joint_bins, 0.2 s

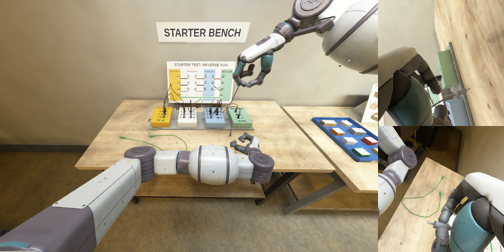R joints 115 58 -77 99 122 -80 -38, 641 -221 403, -7 1 -100, 12 99 0, 0, tips 25 44 133, 28 70 135, 9 56 79. L joints 74 1 -90 100 -17 -90 13, 639 -260 93, 79 45 -42, -52 85 -5, 11, tips 24 -36 133, 26 -80 135, 9 -55 93. Torso joints 507. Base. Head 0 43. Camera 180 0 622, 73 0 -68, 0 -100 0

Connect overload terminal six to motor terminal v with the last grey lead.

128 128 128 128 128 128 128 0 128 128 128 128 128 128 128 128 128 128 128 128 128 128 128 128 24 128 128 128 128 128 128 128 128 128 128 128 128 128 128 128
